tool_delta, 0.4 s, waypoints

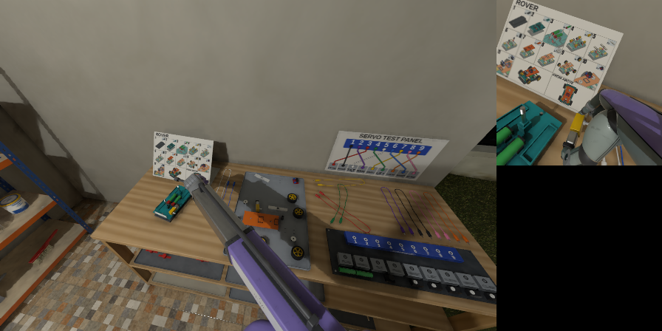R -300 783 713, -34 94 11, 26 -2 96, 35, tips 15 8 122, 15 82 123, 7 32 70, -8 29 64, -17 31 56. Base. Camera 1679, 0 65 76, 100 0 0

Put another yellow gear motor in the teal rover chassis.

R542476533493531513484t501520497i502478499m500500501r500500499l500500501 B500500500
